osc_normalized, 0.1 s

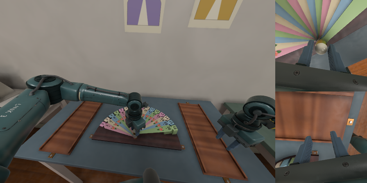R 369 -344 124, 0 0 -100, -96 -29 0, 40. L 409 57 77, 0 0 -100, -74 -67 0, 32. Base. Camera 117 10 533, 82 10 -56, 11 -99 0

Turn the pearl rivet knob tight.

[0.000, 0.000, 0.000, 0.000, 0.000, 0.000, 0.27, 0.000, 0.000, 0.000, 0.000, 0.000, 0.353, 0.42, 0.000, 0.000, 0.000]
